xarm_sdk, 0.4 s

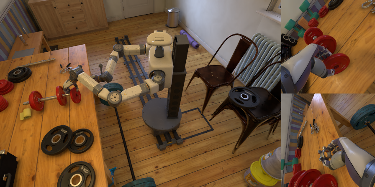R 678 74 867, 97 23 -11, 13 -81 -57, 39, tips 15 26 124, 21 77 125, 4 84 125, -12 76 122, -28 78 109. L 737 226 898, 0 0 -100, -100 4 0, 48, tips 15 -15 125, 21 -78 125, 4 -78 125, -12 -79 122, -28 -80 110. Base. Camera 131 1095 1806, 6 -67 -74, -100 -2 -6
right.set_servo_cartesian([677.9, 74.4, 866.9, -100.6, -54.6, -68.0])
right.set_gripper_position(346)
right.move_thumb(15.4, 26.1, 124.0)
right.move_index(21.0, 76.6, 125.0)
right.move_middle(4.1, 83.7, 124.7)
right.move_ring(-12.1, 76.0, 122.0)
right.move_little(-27.9, 77.9, 109.5)
left.set_servo_cartesian([736.7, 226.1, 898.1, -179.7, 0.0, -92.5])
left.set_gripper_position(421)
left.move_thumb(14.9, -15.3, 124.8)
left.move_index(21.1, -77.8, 125.2)
left.move_middle(4.1, -78.1, 125.4)
left.move_ring(-12.1, -78.7, 121.8)
left.move_little(-28.0, -79.9, 109.7)
base.move(0.0, 0.0, 0.0)

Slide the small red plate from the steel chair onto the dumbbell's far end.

right.set_servo_cartesian([677.8, 74.3, 867.2, -100.5, -54.6, -68.0])
right.set_gripper_position(216)
right.move_thumb(17.6, 56.7, 112.4)
right.move_index(19.2, 63.9, 122.2)
right.move_middle(6.4, 63.2, 119.5)
right.move_ring(-12.1, 75.9, 122.0)
right.move_little(-27.9, 77.7, 109.5)
left.set_servo_cartesian([726.1, 226.2, 882.1, -180.1, -0.1, -92.4])
left.set_gripper_position(333)
left.move_thumb(14.9, -21.3, 124.8)
left.move_index(21.1, -72.8, 125.2)
left.move_middle(4.1, -73.1, 125.4)
left.move_ring(-12.1, -73.7, 121.8)
left.move_little(-27.0, -76.9, 109.7)
